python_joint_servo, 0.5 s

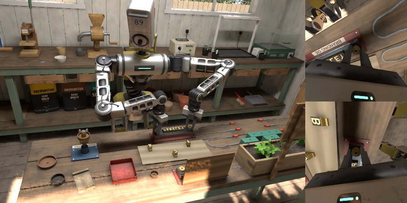R joints 62 8 -80 107 -116 103 164, 315 37 872, 0 0 -100, -94 -33 0, 25. L joints 103 63 -124 131 -100 70 -152, 316 241 874, -1 0 -100, 63 78 0, 24. Torso joints 411. Base. Camera 1263 -335 1616, -83 29 -48, 28 96 9
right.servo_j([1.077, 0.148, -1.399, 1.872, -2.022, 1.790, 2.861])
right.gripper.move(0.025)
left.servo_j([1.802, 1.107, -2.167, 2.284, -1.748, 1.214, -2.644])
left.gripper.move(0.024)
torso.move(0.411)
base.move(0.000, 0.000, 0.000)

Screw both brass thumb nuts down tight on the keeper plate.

right.servo_j([1.077, 0.149, -1.402, 1.871, -2.023, 1.787, 2.852])
right.gripper.move(0.040)
left.servo_j([1.781, 1.113, -2.149, 2.282, -1.754, 1.218, -2.123])
left.gripper.move(0.039)
torso.move(0.412)
